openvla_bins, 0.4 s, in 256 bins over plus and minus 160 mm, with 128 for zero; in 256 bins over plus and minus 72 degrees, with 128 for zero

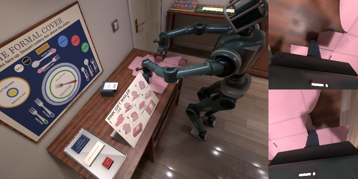R 265 -328 1441, 8 62 78, 48 -71 52, 0. L 120 -73 1319, 11 65 75, 48 -70 53, 0. Base. Camera 978, -11 -64 -76

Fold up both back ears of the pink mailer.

120 164 137 132 123 132 0 128 128 128 128 128 128 1 128 128 128
